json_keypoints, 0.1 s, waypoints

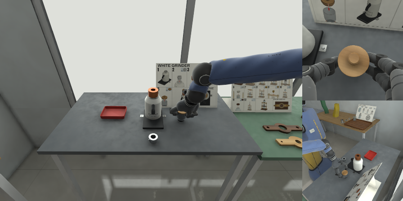R 742 -380 58, 55 -11 -83, -22 -97 -1, 50, tips 0 -37 176, 15 36 178, -15 36 178. Base. Camera 141 -30 583, 81 -22 -54, -27 -96 0
{"arm": {"points": [676.3, -366.4, 156.9, 750.1, -346.0, 58.0, 734.4, -414.5, 57.1], "thumb": [0.0, -36.8, 175.7], "index": [15.2, 35.8, 177.7], "middle": [-15.2, 36.3, 178.0]}, "base": [0.0, 0.0, 0.000]}

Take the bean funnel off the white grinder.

{"arm": {"points": [676.6, -366.6, 156.4, 750.5, -343.9, 57.4, 734.1, -416.3, 56.4], "thumb": [0.0, -38.8, 175.7], "index": [15.2, 38.8, 177.7], "middle": [-15.2, 39.3, 178.0]}, "base": [-0.2, 0.0, -0.001]}
